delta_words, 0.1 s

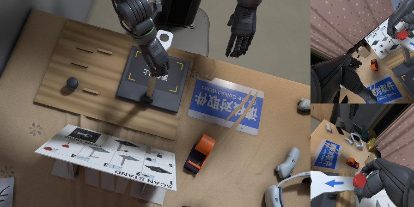R 79 831 387, -2 100 1, 66 2 -75, 33, tips 11 16 104, 17 62 105, 3 61 105, -11 57 102, -23 58 91. L 287 766 448, 0 100 0, 8 0 100, 81, tips 13 10 103, 18 -89 104, 3 -90 105, -11 -90 102, -24 -88 86. Base. Camera 1164, 9 95 30, 100 -9 0

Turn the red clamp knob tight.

R right 1 up 1 cw 28 tipright 1 close 16t503523494i500488498m500493498r500500500l500501500 L near 1 B500500500
